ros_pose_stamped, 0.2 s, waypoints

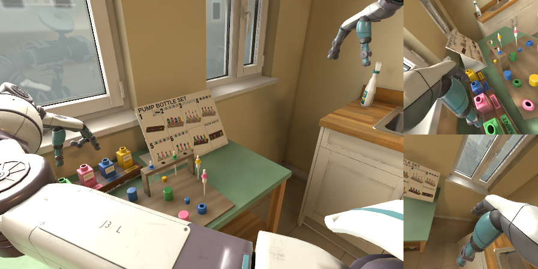R 706 -281 1320, 0 0 -100, 100 0 0, 119, tips 21 -14 152, 30 130 154, 6 130 155. L 807 663 1031, 0 -4 -100, -57 82 -3, 75, tips 21 6 154, 25 -123 155, 8 -57 109. Base. Camera 36 400 1455, 86 -21 -46, -24 -97 -2
right_pose: {position: {x: 0.7061, y: -0.2809, z: 1.3196}, orientation: {x: -0.707, y: -0.707, z: 0.001, w: 0.000}}
right_gripper: {position: 0.1190}
right_thumb: {thumb_x: 0.0213, thumb_y: -0.0136, thumb_z: 0.1519}
right_index: {index_x: 0.0299, index_y: 0.1296, index_z: 0.1536}
right_middle: {middle_x: 0.0057, middle_y: 0.1302, middle_z: 0.1545}
left_pose: {position: {x: 0.8067, y: 0.6628, z: 1.0310}, orientation: {x: 0.296, y: -0.955, z: 0.019, w: 0.005}}
left_gripper: {position: 0.0748}
left_thumb: {thumb_x: 0.0211, thumb_y: 0.0055, thumb_z: 0.1539}
left_index: {index_x: 0.0253, index_y: -0.1228, index_z: 0.1550}
left_middle: {middle_x: 0.0076, middle_y: -0.0565, middle_z: 0.1088}
base: {forward: 0.0000, left: 0.0000, turn_left: 0.000}

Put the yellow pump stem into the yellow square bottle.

right_pose: {position: {x: 0.7058, y: -0.2809, z: 1.3199}, orientation: {x: -0.707, y: -0.707, z: 0.001, w: 0.000}}
left_pose: {position: {x: 0.8066, y: 0.6627, z: 1.0309}, orientation: {x: 0.296, y: -0.955, z: 0.019, w: 0.005}}
left_gripper: {position: 0.0862}
left_thumb: {thumb_x: 0.0218, thumb_y: 0.0137, thumb_z: 0.1515}
left_index: {index_x: 0.0224, index_y: -0.1296, index_z: 0.1527}
left_middle: {middle_x: 0.0086, middle_y: -0.0554, middle_z: 0.0948}
base: {forward: 0.0000, left: 0.0001, turn_left: 0.000}
